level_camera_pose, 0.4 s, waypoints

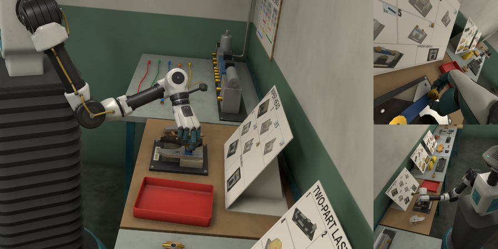R 66 682 1295, -1 100 1, 47 1 -88, 21, tips 15 28 124, 24 64 126, 6 63 125, -10 40 59, -21 40 54. Base. Camera 764, 4 42 90, 100 -9 0
R516670574499600501547501412021t500500500i500500500m500500500r500500500l500500500 B500500500

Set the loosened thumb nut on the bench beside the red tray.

R517670573500600501598501481006t503518494i498488496m500494498r500501497l500502498
